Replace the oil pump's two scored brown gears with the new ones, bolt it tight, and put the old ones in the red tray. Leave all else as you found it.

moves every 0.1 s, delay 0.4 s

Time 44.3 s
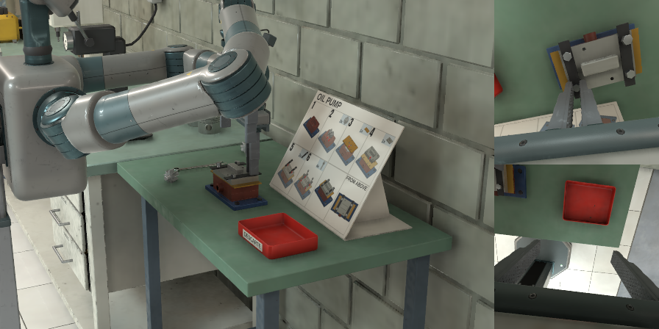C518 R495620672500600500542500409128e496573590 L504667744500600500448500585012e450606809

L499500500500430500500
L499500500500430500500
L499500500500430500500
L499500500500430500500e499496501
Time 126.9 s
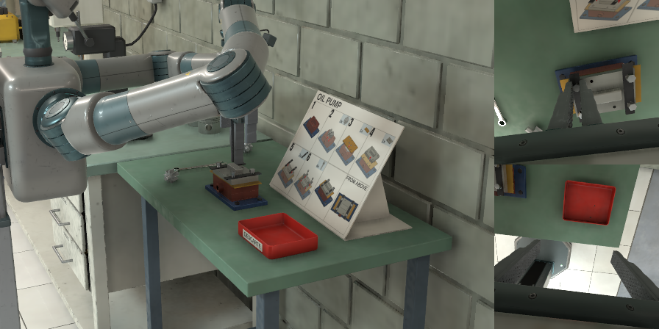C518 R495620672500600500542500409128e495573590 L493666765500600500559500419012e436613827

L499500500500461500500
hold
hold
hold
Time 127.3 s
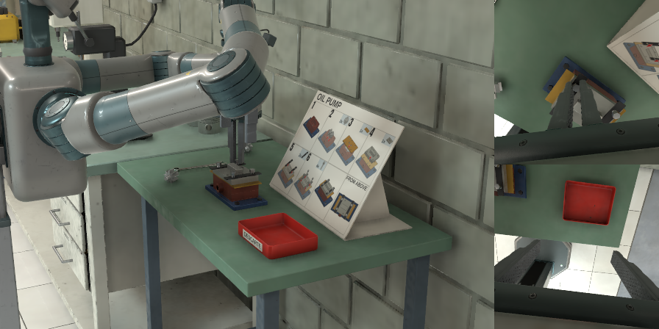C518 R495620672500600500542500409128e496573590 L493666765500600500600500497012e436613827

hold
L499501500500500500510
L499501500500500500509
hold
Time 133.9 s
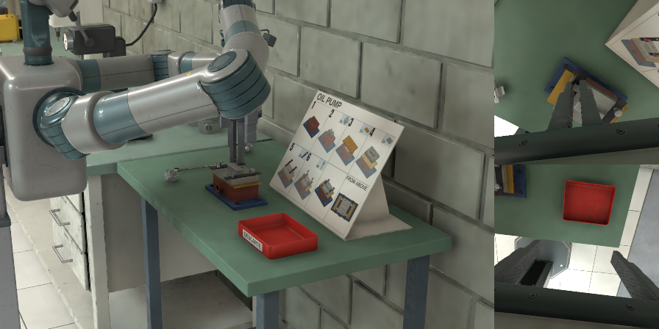C518 R495620672500600500542500409128e496573590 L493666765500600500600500491012e436613826

hold
L499501500500501500510
L499501500500501500509
hold
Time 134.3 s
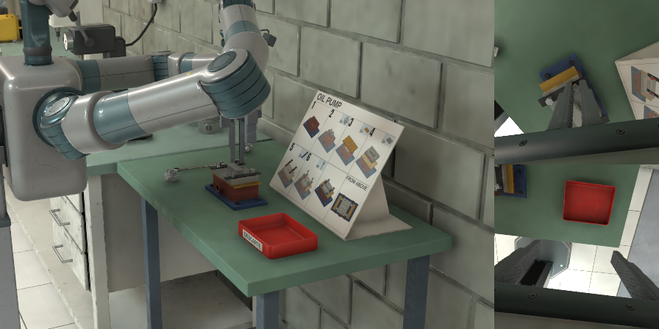C518 R495620672500600500542500409128e496573590 L493666765500600500599500512012e436613826

hold
hold
L499500500500514500500
L499500500500537500500e500496500
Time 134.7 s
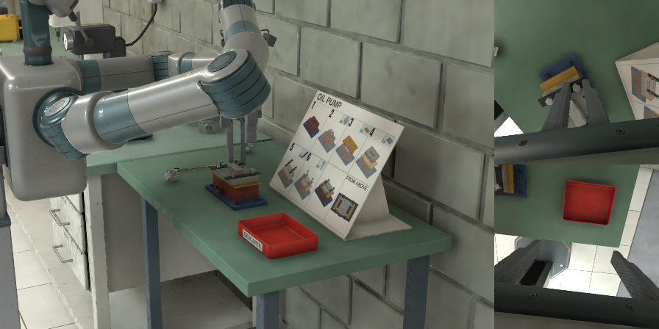C518 R495620672500600500542500409128e496573590 L493666765500600500599500512021e436613826

L499500500500558500500
L498500501500569500500
L498501501499572500500
L499501501499573500500
L499501500500573500500
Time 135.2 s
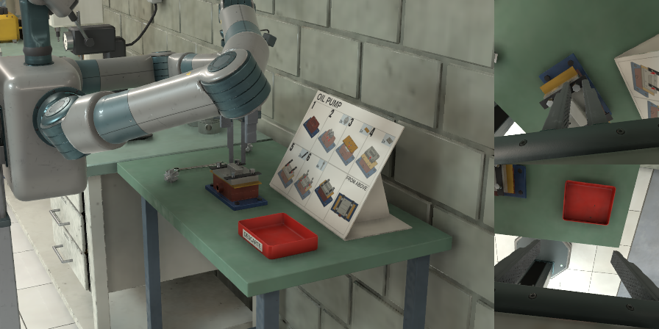C518 R495620672500600500542500409128e496572590 L493666765499600500599501488021e436612826

L499501500500573499500e501496500
L499500499500573499500
L499500500500573500500
L499499500500573500500
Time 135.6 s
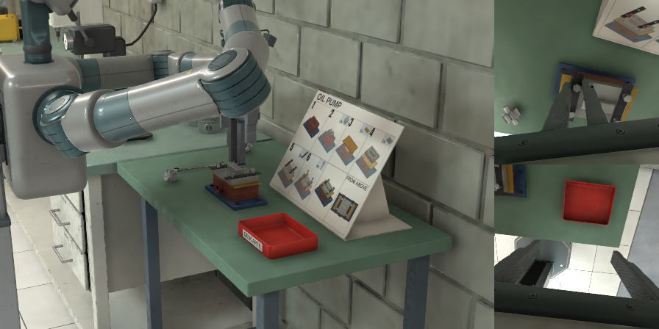C518 R495620672500600500542500409128e496572590 L493666765499600500557500418021e436613826

L499500500500572500500
L499501500500572500500e499498501
L499501500500572500500
L499501500500573500500
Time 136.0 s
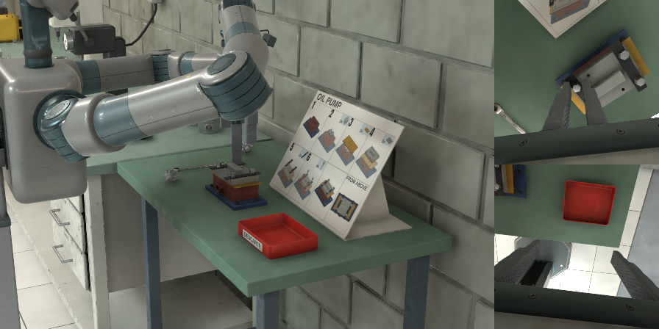C518 R495620672500600500542500409128e496574590 L493666765500600500465500406021e436612826

L499501500500573500500
L499500501500573499500
L499500501500573499500e500497500
L499500500499573499500
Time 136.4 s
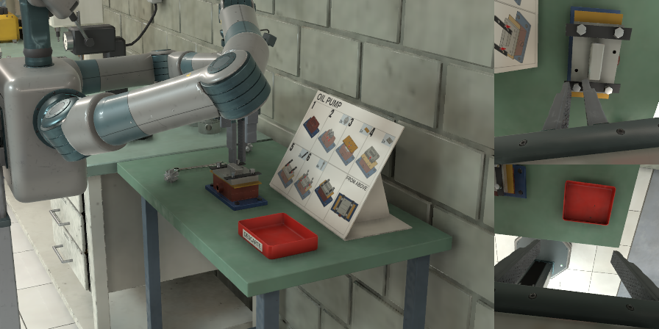C518 R495620672500600500542500409128e496573590 L493666765500600500407500464021e436612826

L499501500500573500500
L499501500500572500500
L499501500500572500500
L499500500500572500500e501497499
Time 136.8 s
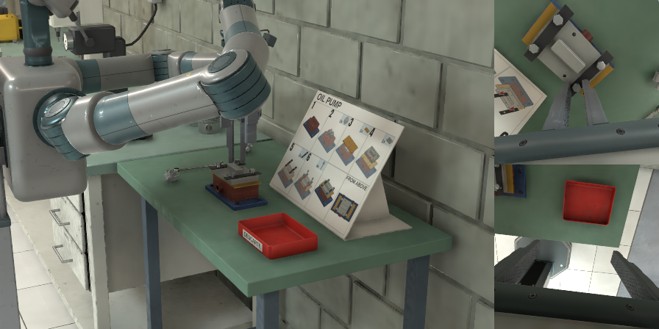C518 R495620672500600500542500409128e496573590 L493666765500600500407500538021e436611827

L499500500500569500500
L499500500500562500500
L499501500499547500500
L499501500499527500500
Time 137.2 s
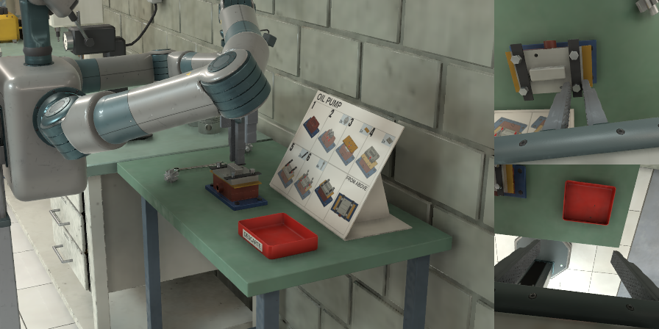C518 R495620672500600500542500409128e496573590 L493666765500600500478500598021e436612827

L499501501500511500479
hold
hold
hold
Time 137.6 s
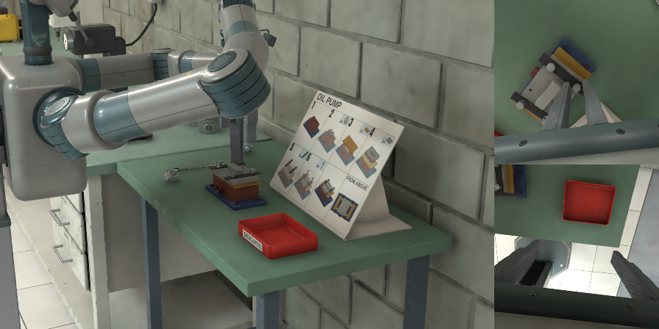C518 R495620672500600500542500409128e496573590 L493666765500600500535500594021e436611827

L499500500500487500500
L499500500500465500500
L499500500500445500500e500499500
L499500500500434499500
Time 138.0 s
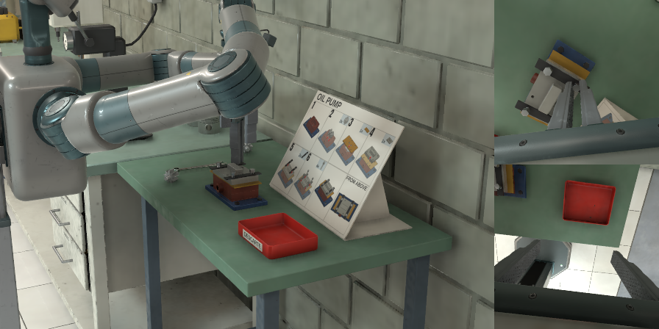C518 R495620672500600500542500409128e496573590 L493666765500600500539500592012e436611827

L499500500500431500500
L499500500500429500500
L498500500500429500500e501499499
L499500500500429500500
